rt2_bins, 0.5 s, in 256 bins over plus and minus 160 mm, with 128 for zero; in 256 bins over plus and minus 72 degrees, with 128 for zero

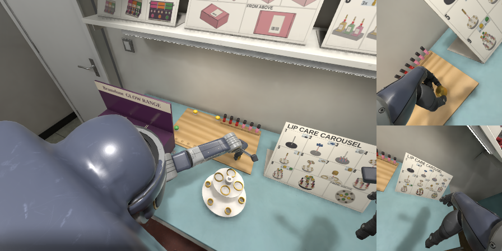R 480 -116 376, 0 0 -100, 100 0 0, 96, tips 15 -12 123, 21 106 124, 4 106 125, -13 107 122, -28 104 102. L 597 268 57, 1 0 -100, -99 -13 0, 12, tips 15 -27 124, 15 -65 125, 6 -44 68, -9 -41 61, -21 -39 55. Base. Head 51 46. Camera 86 64 787, 44 54 -72, 77 -63 0

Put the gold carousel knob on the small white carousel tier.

0 128 128 128 128 128 128 0 128 128 128 128 128 128 128 128 128 128 128 128 128 128 128 64 102 200 128 128 99 255 128 128 128 128 128 128 128 128 125 128 127 126 127 127 126 128 128 128 128 128
